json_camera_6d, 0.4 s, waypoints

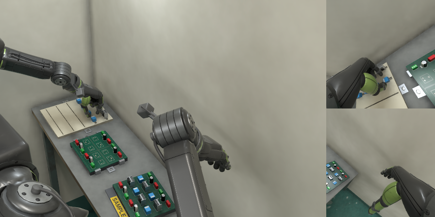R 75 148 873, -6 81 59, 73 -37 57, 96, tips 15 -12 123, 21 106 124, 4 106 125, -13 107 122, -28 104 102. L -267 16 1464, -7 81 58, -81 30 -51, 11, tips 15 -29 124, 15 -65 126, 6 -43 74, -10 -40 66, -22 -39 59. Base. Camera 940, 6 -80 -59
{"right": {"position": [0.075, 0.148, 0.873], "rotation": [-0.677, -0.467, 0.569, 0.734, -0.366, 0.572], "gripper": 0.096, "thumb": [0.015, -0.012, 0.123], "index": [0.021, 0.106, 0.124], "middle": [0.004, 0.106, 0.125], "ring": [-0.013, 0.107, 0.122], "little": [-0.028, 0.104, 0.102]}, "left": {"position": [-0.267, 0.016, 1.464], "rotation": [0.589, 0.503, -0.633, -0.806, 0.299, -0.511], "gripper": 0.011, "thumb": [0.015, -0.029, 0.124], "index": [0.015, -0.065, 0.126], "middle": [0.006, -0.043, 0.074], "ring": [-0.010, -0.040, 0.066], "little": [-0.022, -0.039, 0.059]}, "base": [0.000, 0.000, 0.000]}

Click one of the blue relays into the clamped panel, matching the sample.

{"right": {"position": [0.075, 0.148, 0.873], "rotation": [-0.677, -0.468, 0.569, 0.734, -0.365, 0.573], "gripper": 0.096, "thumb": [0.015, -0.012, 0.123], "index": [0.021, 0.106, 0.124], "middle": [0.004, 0.106, 0.125], "ring": [-0.013, 0.107, 0.122], "little": [-0.028, 0.104, 0.102]}, "left": {"position": [-0.267, 0.031, 1.473], "rotation": [0.574, 0.514, -0.637, -0.816, 0.298, -0.495], "gripper": 0.011, "thumb": [0.015, -0.029, 0.124], "index": [0.015, -0.064, 0.126], "middle": [0.006, -0.044, 0.074], "ring": [-0.010, -0.041, 0.065], "little": [-0.021, -0.039, 0.059]}, "base": [0.000, 0.000, 0.000]}
